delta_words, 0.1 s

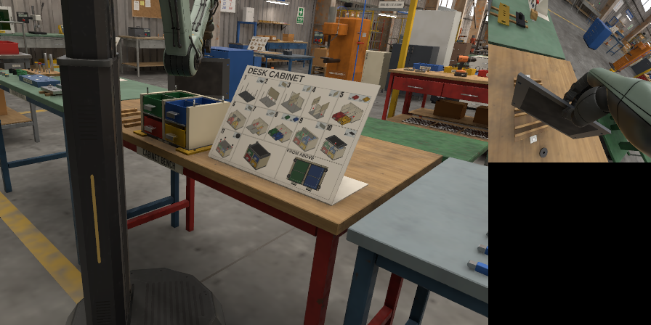R -181 142 1608, 0 100 -3, -11 3 99, 2, tips 19 43 148, 32 65 150, 7 65 149, -14 52 68. Base. Camera 1233, 2 34 94, 100 -6 0

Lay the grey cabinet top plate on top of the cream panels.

R left 4 up 3 near 6 ccw 9 close 2t505537482i495482491m499482489r500500500 B500500500
